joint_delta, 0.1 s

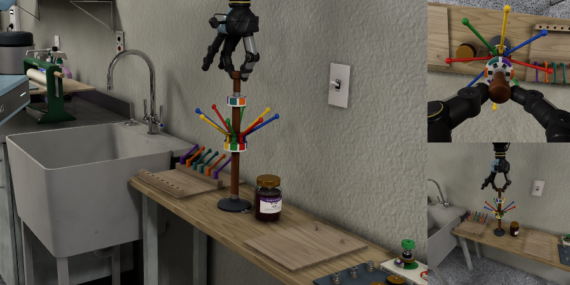R joints 17 41 47 89 -32 64 -86, 764 166 398, 1 0 -100, -54 84 -1, 22, tips 0 -23 176, 30 115 165, 0 23 177, -30 115 164. Torso joints 607. Camera 579 -1423 612, 7 96 -25, 100 -7 1

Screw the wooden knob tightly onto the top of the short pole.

R468478444502543486701485t500512495i500492505m500483493r500492505
